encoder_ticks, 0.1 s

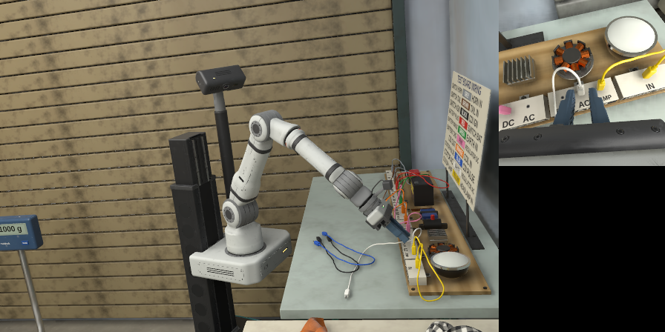R joints 18 26 96 48 25 -66, 731 -142 898, 69 11 -72, 17 -99 1, 20. Torso joints 307. Base. Camera 1146 -1566 1534, -53 81 -25, 85 51 -12
2251,2342,3138,2596,2336,1295,20,307,0,0,2048

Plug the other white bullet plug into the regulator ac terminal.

2267,2287,3110,2403,2439,1379,26,307,0,0,2048
